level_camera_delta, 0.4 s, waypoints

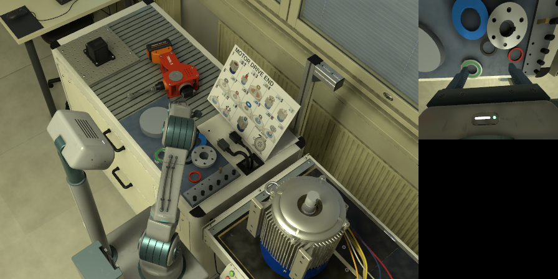R -84 1676 1188, 0 100 -1, 65 -1 -76, 92. Base. Camera 1798, 1 81 59, 100 -2 0

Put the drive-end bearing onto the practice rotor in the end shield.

R425554522501475500500 B500500500
